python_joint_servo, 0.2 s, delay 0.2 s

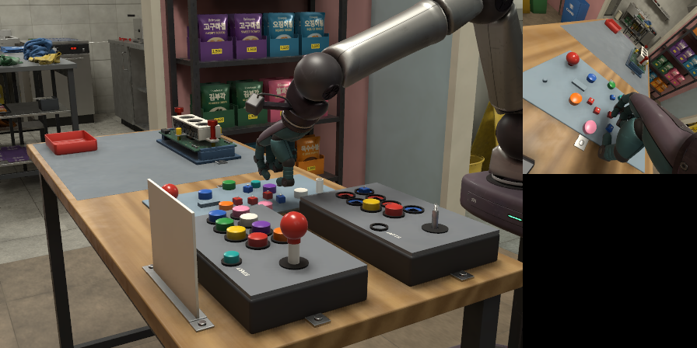R joints -18 37 -16 74 -29 71 98, 621 -37 43, 0 0 -100, 13 -99 0, 20, tips 17 22 106, 17 71 107, 7 43 74, -10 41 66, -22 39 59. Torso joints 506. Camera 1038 922 363, -36 -89 -28, -92 38 -1
arm.servo_j([-0.310, 0.654, -0.276, 1.297, -0.512, 1.231, 1.712])
arm.gripper.move(0.020)
arm.move_thumb(0.017, 0.022, 0.106)
arm.move_index(0.017, 0.071, 0.107)
arm.move_middle(0.007, 0.043, 0.074)
arm.move_ring(-0.010, 0.041, 0.066)
arm.move_little(-0.022, 0.039, 0.059)
torso.move(0.506)

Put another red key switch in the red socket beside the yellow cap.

arm.servo_j([-0.200, 0.806, -0.268, 1.113, -0.488, 1.185, 1.599])
arm.gripper.move(0.019)
arm.move_thumb(0.017, 0.022, 0.107)
arm.move_ring(-0.010, 0.041, 0.065)
